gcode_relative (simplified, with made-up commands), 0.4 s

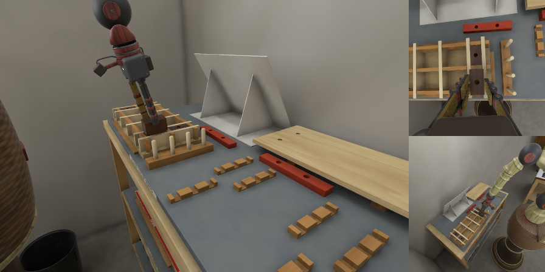R 509 -8 130, 25 4 -97, -23 -97 -10, 36. Base. Camera 184 -571 321, 64 67 -38, 71 -70 -3

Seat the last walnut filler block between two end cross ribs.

G91 G1 X-2.2 Y-0.4 Z-3.5 A0.0 B0.0 C0.0 S0.0
